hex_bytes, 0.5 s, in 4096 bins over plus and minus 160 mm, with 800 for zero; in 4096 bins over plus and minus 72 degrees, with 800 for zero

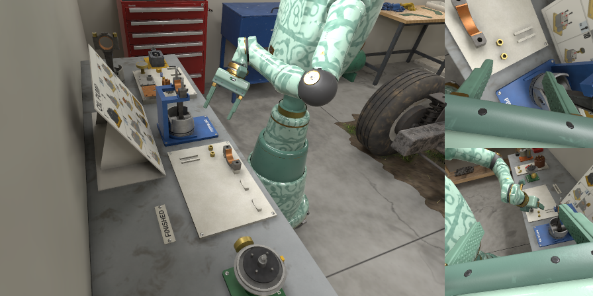R -5 161 1114, 25 40 -88, -95 -6 -30, 110. L 23 480 784, -38 81 -45, -92 -28 29, 73. Base. Camera 612, 5 63 78, 100 -8 0

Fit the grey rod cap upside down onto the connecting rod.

8008008008008008000008345949216C793F98A273800800800
